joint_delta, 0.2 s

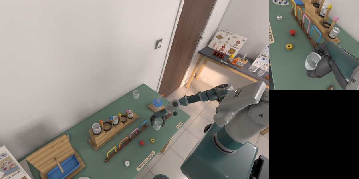R joints 54 74 -95 106 111 -24 -30, 390 -208 48, -23 26 -94, 76 65 0, 66, tips 15 7 124, 21 89 126, 4 87 125, -12 88 122, -27 86 110. Torso joints 762. Base. Camera 138 408 1005, 47 -54 -69, -70 -71 8

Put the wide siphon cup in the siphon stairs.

R500500500500499500501479t500512500i500490500m500488500r500489500l500494499 B500500500
